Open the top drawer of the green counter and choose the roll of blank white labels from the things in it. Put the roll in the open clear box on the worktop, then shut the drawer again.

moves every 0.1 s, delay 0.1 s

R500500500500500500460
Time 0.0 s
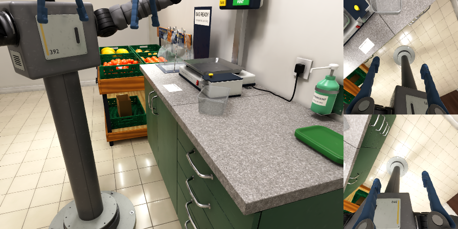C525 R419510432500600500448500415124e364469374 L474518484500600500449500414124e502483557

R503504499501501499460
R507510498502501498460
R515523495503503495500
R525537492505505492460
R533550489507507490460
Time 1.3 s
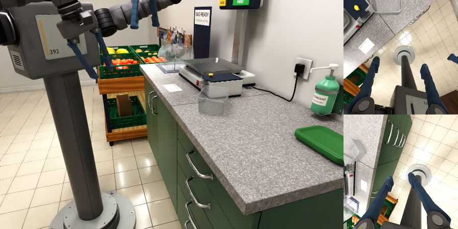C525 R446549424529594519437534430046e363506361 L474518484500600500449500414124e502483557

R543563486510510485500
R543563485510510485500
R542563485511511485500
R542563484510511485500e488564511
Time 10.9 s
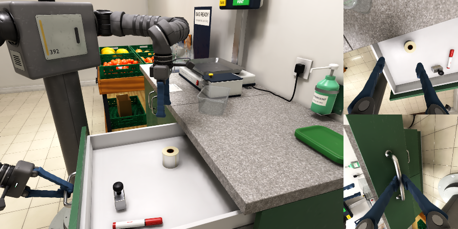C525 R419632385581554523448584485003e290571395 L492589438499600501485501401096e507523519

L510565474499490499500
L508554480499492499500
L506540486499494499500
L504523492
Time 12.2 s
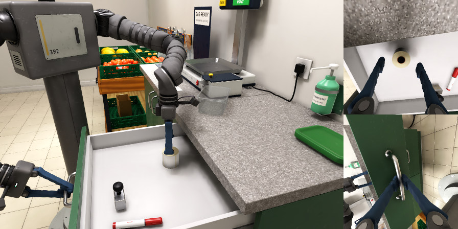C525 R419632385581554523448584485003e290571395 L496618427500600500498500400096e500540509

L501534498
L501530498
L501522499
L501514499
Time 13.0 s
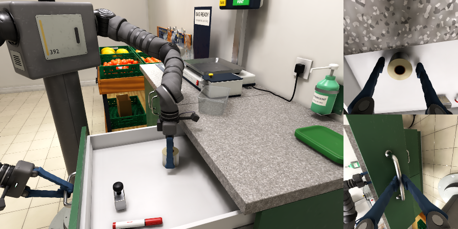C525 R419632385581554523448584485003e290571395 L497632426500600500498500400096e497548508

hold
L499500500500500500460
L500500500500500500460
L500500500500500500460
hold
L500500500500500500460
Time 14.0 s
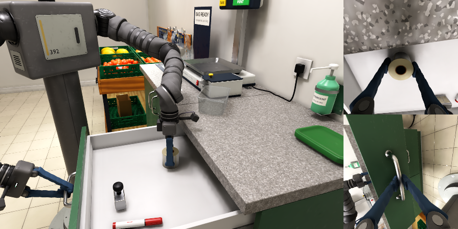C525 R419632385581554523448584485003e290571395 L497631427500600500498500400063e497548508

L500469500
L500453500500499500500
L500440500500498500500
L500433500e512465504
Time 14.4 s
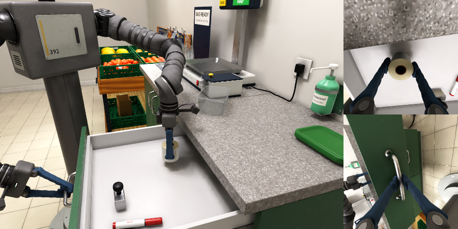C525 R419632385581554523448584485003e290571395 L497619426501600500499500400063e500541509

L500429500500498501500
L501428501500497501500
L502428503
L505429506501497500500
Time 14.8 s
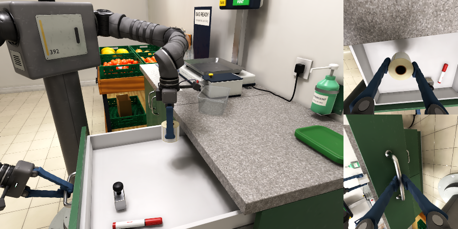C525 R419632385581554523448584485003e290571395 L497600427500600499501499400063e502532510

L512433513501497500500
L521438521501496500500e509464520
L530450531500496500500
L539462539500496500500
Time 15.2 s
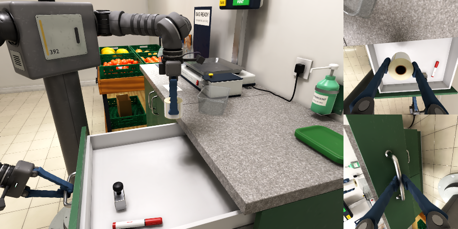C525 R419632385581554523448584485003e290571395 L501579431500600500505500400063e505519513

L545476545500496500500
L548486548
L549494550501497500500
L550498551501497500500
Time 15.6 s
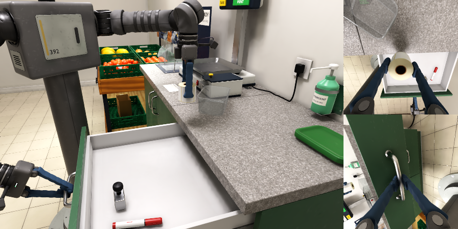C525 R418632385581554523448584485003e290571395 L514571445500600499509499400063e508513526

L551501551501496500500e504500543
L551501551
L548501549500497500500
L545501546500497500500
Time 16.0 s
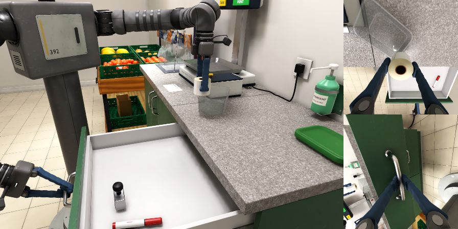C525 R418632385581554523448584485003e290571395 L530571461500600500512500401063e510512540

L536501537
L526500527
L515500515501499499500
hold
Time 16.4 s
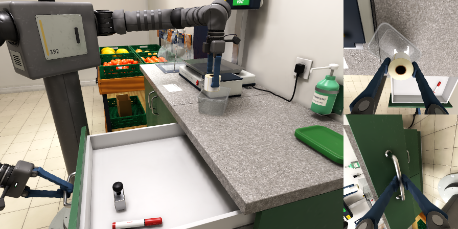C525 R418632385581554523448584485003e290571395 L541572473499600500514500401063e509512549

hold
hold
hold
L503502505
L506507510
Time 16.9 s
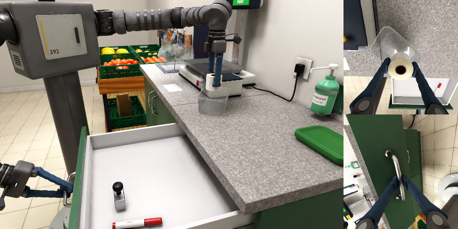C525 R418632385581554523448584485003e290571395 L542572474500600500515500401063e509512550

L508520514
L509532514
L506543510
L504547506
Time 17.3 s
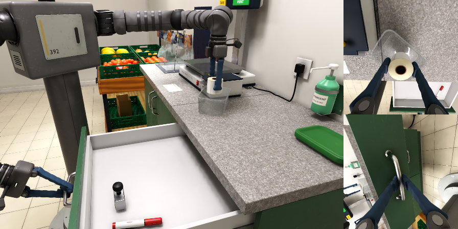C525 R418632385581554523448584485003e290571395 L545580478500600500515501401063e509515553

L501543503
L500536501
L500527500
L500520500
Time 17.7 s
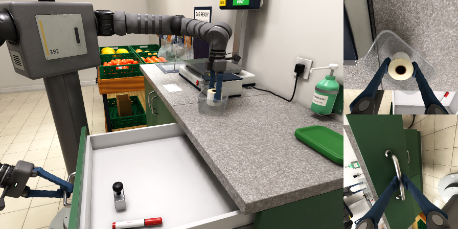C525 R418632385581554523448584485003e290571395 L545591479500600501515501401063e509520553

L500512499
hold
hold
L500501500
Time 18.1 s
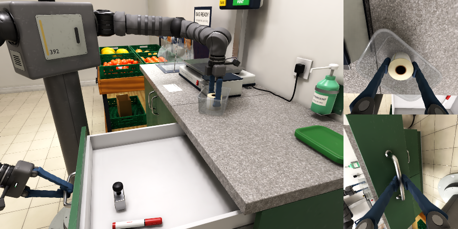C525 R418632385581554523448584485003e290571395 L545595479500600500515500401063e509523553

hold
hold
L500501500499500500527
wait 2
L500501500500500500500
hold
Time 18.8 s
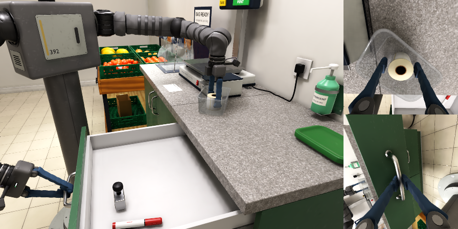C525 R418632385581554523448584485003e290571395 L545596479500600500515500401089e509523554

hold
L500496500
L500488500
L500474500
L500456500
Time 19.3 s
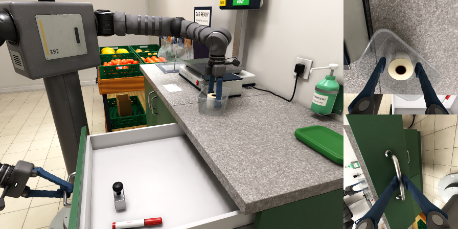C525 R418632385581554523448584485003e290571395 L545594479500600500515500401090e509522554

L495442502
L487434506e499472511
L475439513
L461451521
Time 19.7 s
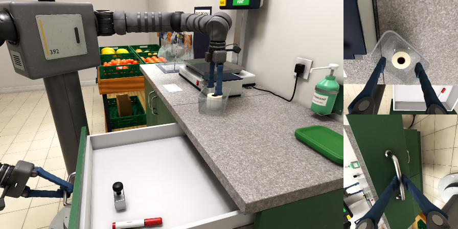C525 R418632385581554523448584485003e290571395 L543576480500600500515500401090e508513557

L457466523
L461479520
L473488514
L485495508
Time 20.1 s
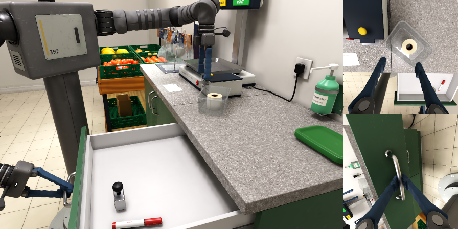C525 R418632385581554523448584485003e290571395 L531565486501600499515499401090e506510566

hold
hold
L499500500
hold
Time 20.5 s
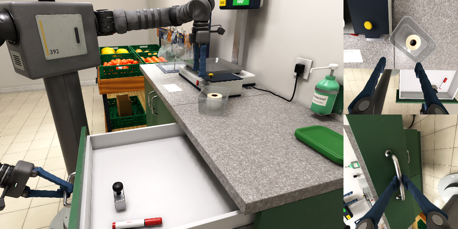C525 R418632385581554523448584485003e290571395 L528564487500600500515500401090e506510567

hold
R504501501
R510501503
R522501506
R535501510
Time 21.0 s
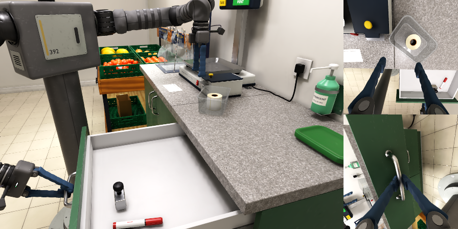C525 R419632385581555523448584485003e291571395 L528564487500600500515500401090e506510567

R548501513
R558501515e545530499
R564501517
R567501518
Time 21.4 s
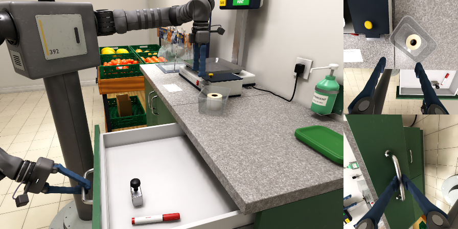C525 R436632390580555523447583485002e304580394 L528564487500600500515500401090e506510567

R568501518
R567500517
R567500517
R567500517e563520509
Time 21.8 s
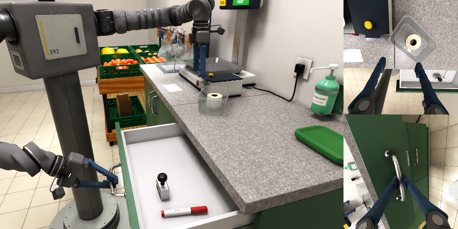C525 R454632395580555523447584485002e318586395 L528564487500600500515500401090e506510567

R568500517e564517511
R568500517e565514512
R567500517e565509512
R567500516e565505513
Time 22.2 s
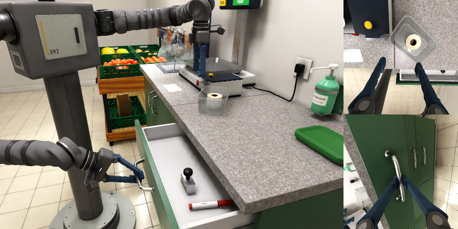C525 R475633401580555523447584485001e338592398 L528564487500600500515500401090e506510567

R567499516e565501514
R567499516e566497515
R566499515e565493516
R563499515e563490517
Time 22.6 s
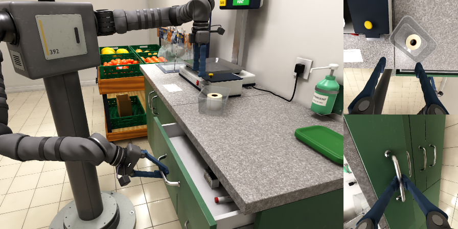C525 R496633407580555523447584485001e358593402 L528564487500600500515500401090e506510567

R556499513e556488517
R547499510e548487515
R537499507e538488513
R529499505
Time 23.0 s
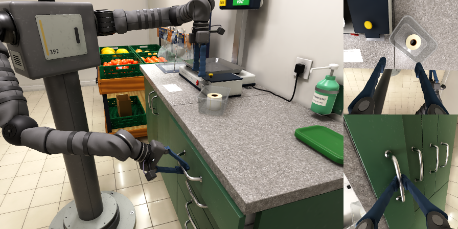C525 R513633412580555523447584485000e377589408 L528564487500600500515500401090e506510567

R523499503
R518499502
R511499500
R504499498
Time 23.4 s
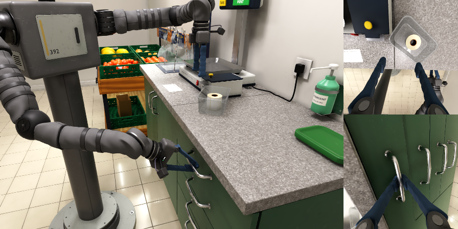C525 R522633415580555523447584485000e387585411 L528564487500600500515500401090e506510567

hold
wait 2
R500498497500501500540
hold
hold
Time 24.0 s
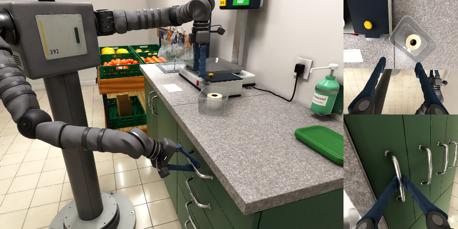C525 R521633415580555523447584485000e387585411 L528564487500600500515500401090e506510567

hold
hold
hold
R499501499
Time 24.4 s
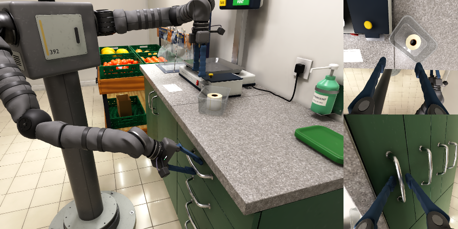C525 R522632414580555522447584485042e387585411 L528564487500600500515500401090e506510567

hold
R498500499
R494497498
R487491497
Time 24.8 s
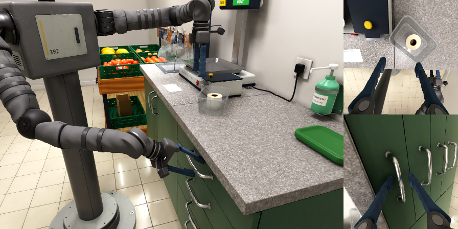C525 R521632414581555522447584485046e387585411 L528564487500600500515500401090e506510567

R474482493
R462474490
R453469487e450510476
R451467487
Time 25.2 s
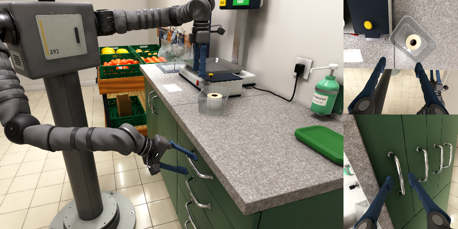C525 R511625411581555522447584485046e376588405 L528564487500600500515500401090e506510567

R459472490
R469479492
R482488496
hold
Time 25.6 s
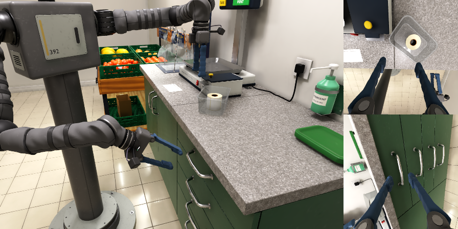C525 R501618408581555522447584485046e366589400 L528564487500600500515500401090e506510567

hold
hold
hold
hold
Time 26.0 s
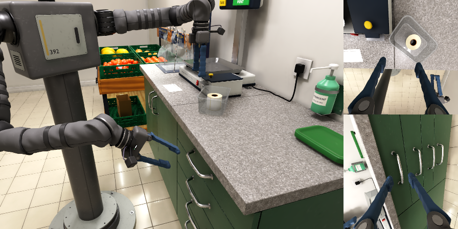C525 R499617408581555522447584485046e364589399 L528564487500600500515500401090e506510567

hold
hold
hold
hold
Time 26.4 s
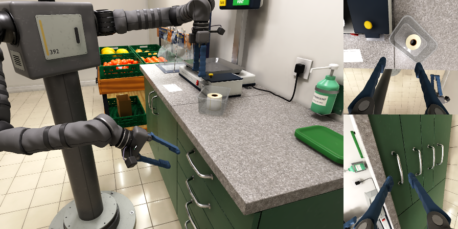C525 R499617408581555522447584485046e364589399 L528564487500600500515500401090e506510567

hold
hold
hold
hold
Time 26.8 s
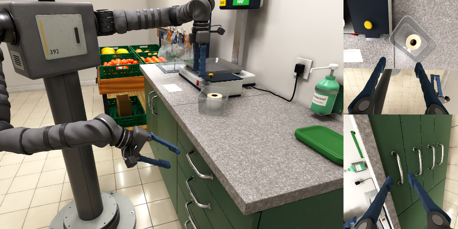C525 R499617408581555522447584485046e364589399 L528564487500600500515500401090e506510567

done
